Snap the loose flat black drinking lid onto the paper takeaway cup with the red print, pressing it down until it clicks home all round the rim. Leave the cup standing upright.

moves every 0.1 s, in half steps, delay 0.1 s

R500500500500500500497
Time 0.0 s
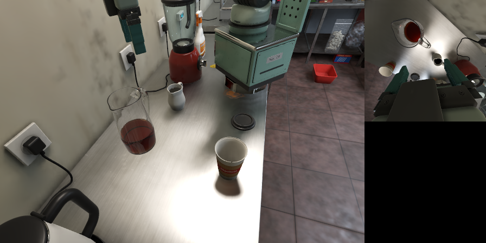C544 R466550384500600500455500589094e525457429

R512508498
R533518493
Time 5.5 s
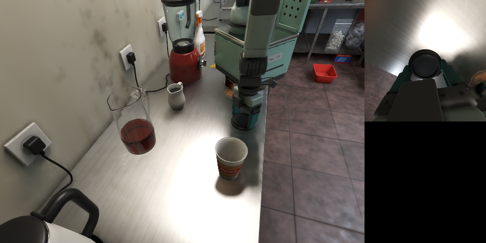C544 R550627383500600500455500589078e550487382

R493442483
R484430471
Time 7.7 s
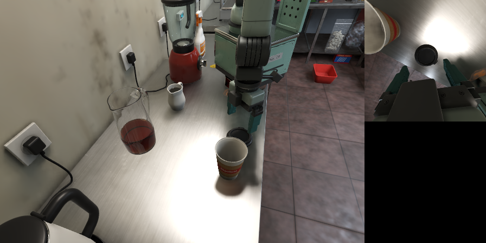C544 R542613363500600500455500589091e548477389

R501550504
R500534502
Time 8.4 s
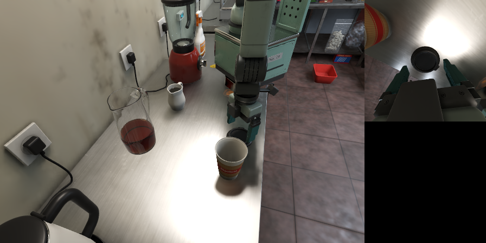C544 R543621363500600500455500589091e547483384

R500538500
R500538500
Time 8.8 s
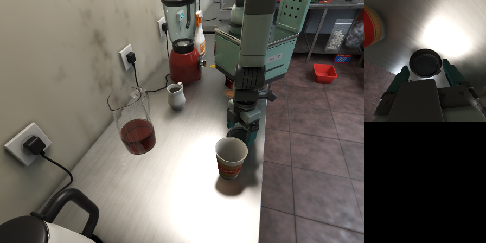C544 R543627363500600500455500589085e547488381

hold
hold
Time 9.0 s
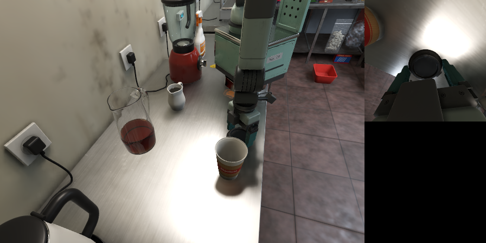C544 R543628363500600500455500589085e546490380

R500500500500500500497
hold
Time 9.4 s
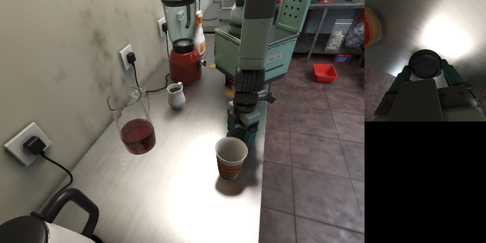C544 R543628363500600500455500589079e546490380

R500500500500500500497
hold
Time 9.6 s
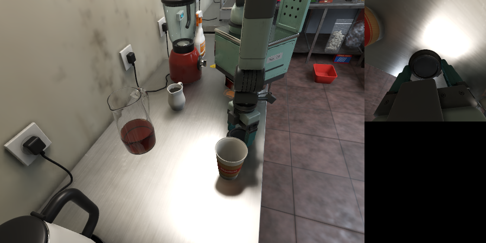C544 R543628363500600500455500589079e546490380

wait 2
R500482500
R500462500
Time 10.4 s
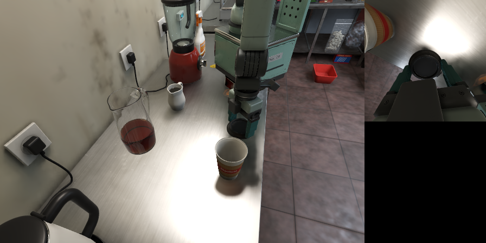C544 R542614363500600500455500589079e547480387

R484408471
R475418455
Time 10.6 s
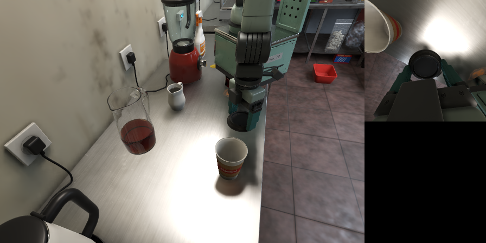C544 R541604361500600500455500589079e549473393

R463438437
R456458422
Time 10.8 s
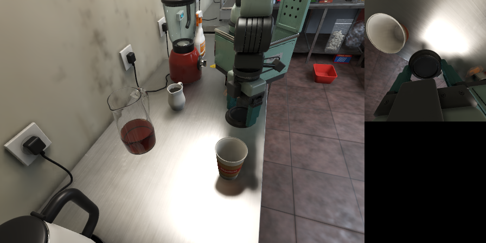C544 R538596355500600500455500589079e549468397

R451478413
R451490413
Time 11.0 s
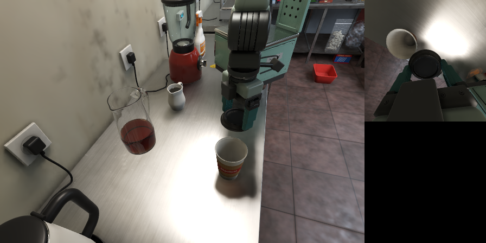C544 R533592347500600500455500589079e547469397

R454496422
R462498433
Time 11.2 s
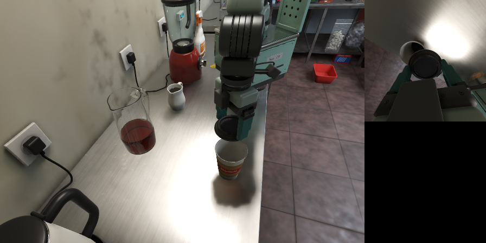C544 R528591338500600501455500589079e544473394

R470500449
R479502464
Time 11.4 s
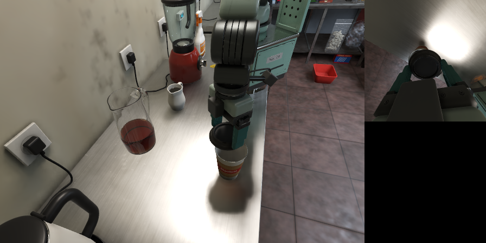C544 R523591330500600501455500589079e541479389

R491500482
R497500493
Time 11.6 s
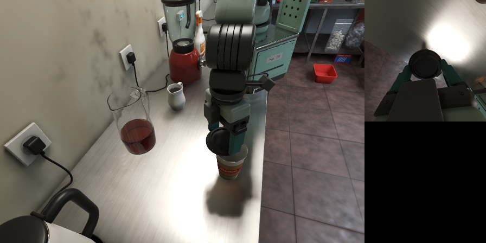C544 R522591328500600500455500589079e541480388

hold
hold
R500500500
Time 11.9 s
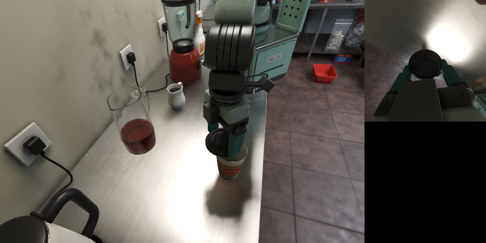C544 R522591328500600500455500589079e541481388

hold
R502500500
R514508504
R525520510
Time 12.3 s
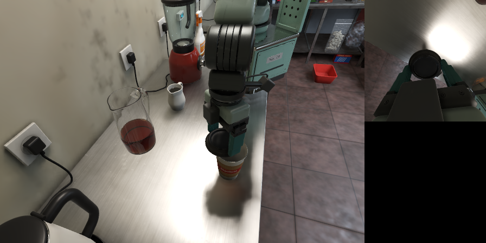C544 R522591328500600500455500589079e541481388

R527530510
R523532510
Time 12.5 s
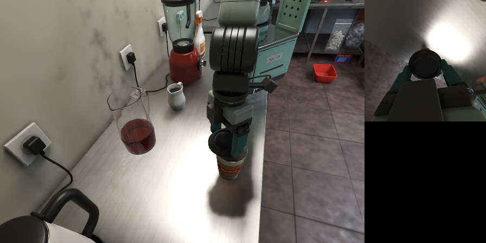C544 R525593329500600500455500589079e542481388

R515528506
R508520501
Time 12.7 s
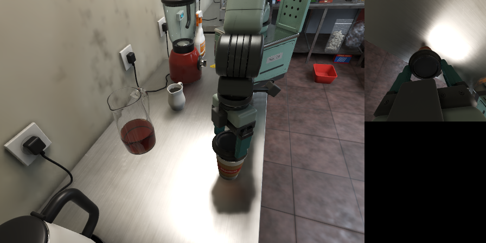C544 R527596330500600500455500589079e543482387

R500510500
hold
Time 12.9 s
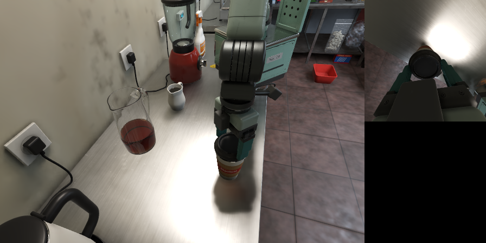C544 R528599330500600500455500589079e543483386

hold
hold
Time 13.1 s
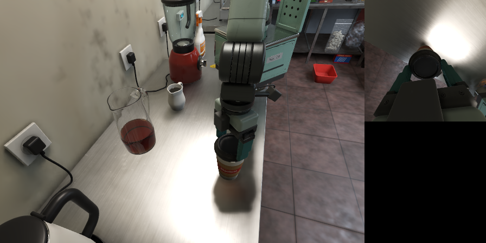C544 R528599330500600500455500589079e543483386

R500504500
R500510500
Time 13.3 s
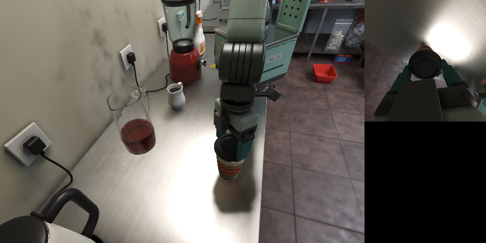C544 R528599330500600500455500589079e543483386

R500514500
R500514500
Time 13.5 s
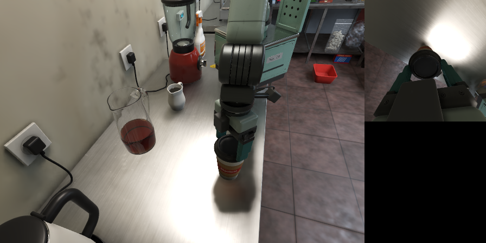C544 R528600330500600500455500589079e543483385

R500514500
R500516500
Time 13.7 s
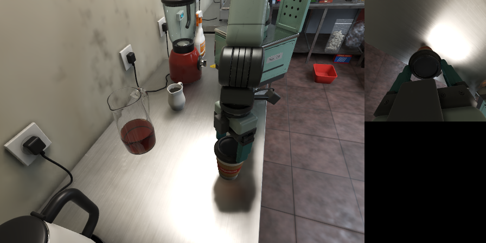C544 R528601330500600500455500589078e543484385

R500518500
hold
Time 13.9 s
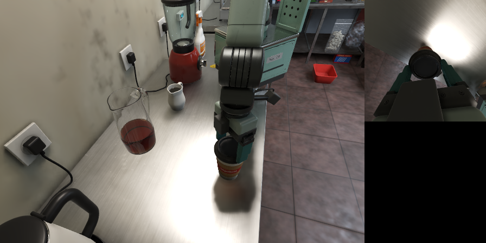C544 R528602330500600500455500589079e543484385

hold
R500518500
hold
R500520500
hold
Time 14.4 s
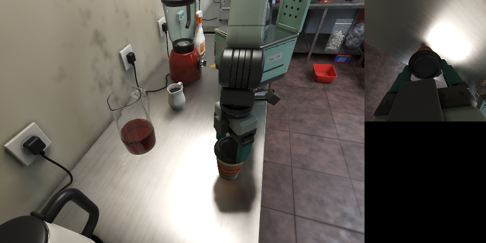C544 R528602330500600500455500589079e543485385

hold
R500502500
R500502502500500500507
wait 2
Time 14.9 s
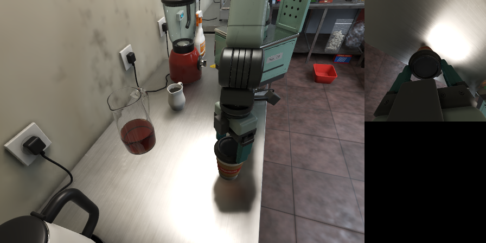C544 R528602330500600500455500589079e543485385

R500502500
R500498500500500500509
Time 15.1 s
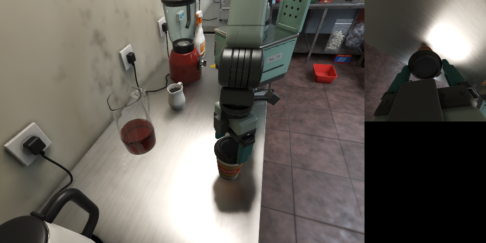C544 R528602330500600500455500589085e543484385

R500480500
R500456500
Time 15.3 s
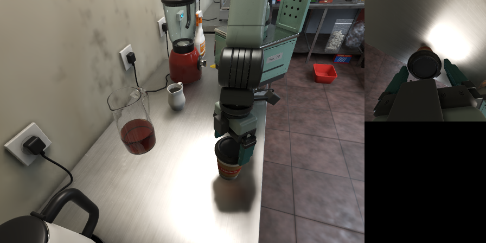C544 R528600330500600500455500589094e543484385

R500430500
R500416500
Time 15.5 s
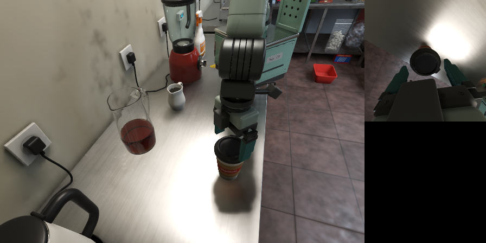C544 R528593330500600500455500589094e544480388

R500418500
R500432500500500500500
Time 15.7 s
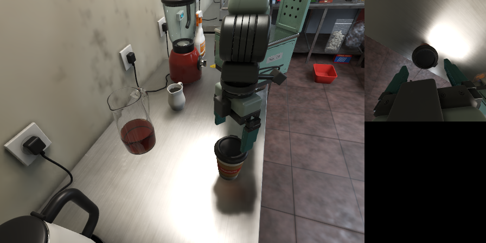C544 R528586330500600500455500589094e544477390

R500460500
hold
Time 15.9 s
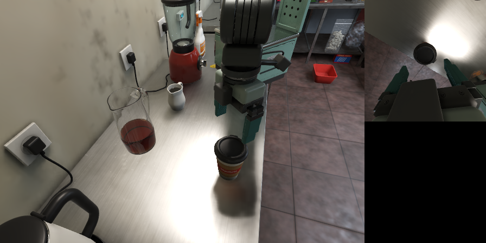C544 R528580330500600500455500589094e545473393

hold
hold
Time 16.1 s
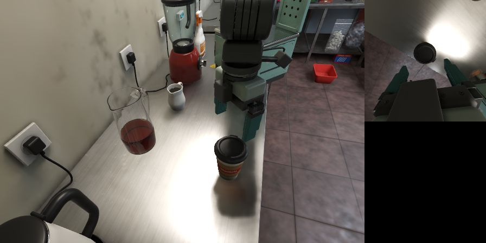C544 R528579330500600500455500589094e545473394

hold
hold
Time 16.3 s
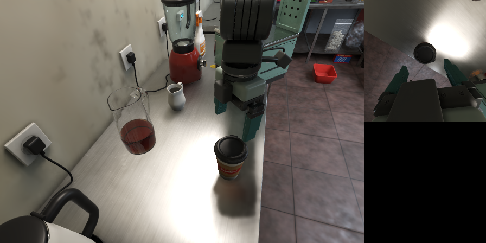C544 R528579330500600500455500589094e545473394

hold
hold
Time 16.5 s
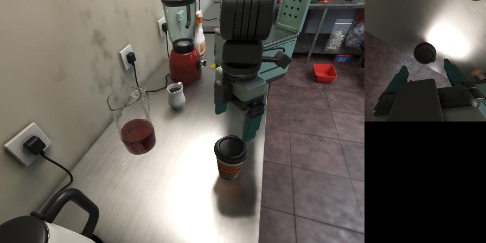C544 R528579330500600500455500589094e545473394

hold
hold
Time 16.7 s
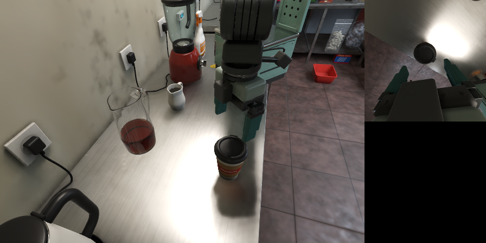C544 R528579330500600500455500589094e545473394

done
